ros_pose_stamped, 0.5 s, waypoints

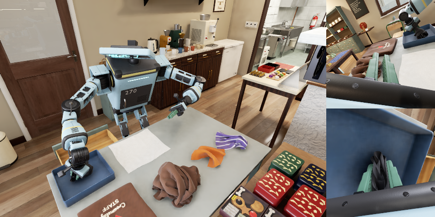R 513 -562 835, -36 -25 -90, -73 -53 44, 26. L 539 31 1030, 45 -89 -5, -72 -33 -61, 11. Base. Camera 1312 -495 1649, -73 45 -51, 52 85 0
right_pose: {position: {x: 0.5128, y: -0.5621, z: 0.8349}, orientation: {x: 0.868, y: -0.443, z: -0.106, w: 0.198}}
right_gripper: {position: 0.0257}
left_pose: {position: {x: 0.5394, y: 0.0313, z: 1.0305}, orientation: {x: 0.461, y: -0.559, z: 0.671, w: 0.154}}
left_gripper: {position: 0.0106}
base: {forward: 0.0000, left: 0.0000, turn_left: 0.000}

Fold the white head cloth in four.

right_pose: {position: {x: 0.5150, y: -0.5606, z: 0.8367}, orientation: {x: 0.868, y: -0.443, z: -0.105, w: 0.198}}
right_gripper: {position: 0.0572}
left_pose: {position: {x: 0.5395, y: 0.0314, z: 1.0304}, orientation: {x: 0.461, y: -0.559, z: 0.671, w: 0.155}}
base: {forward: 0.0000, left: 0.0001, turn_left: 0.000}
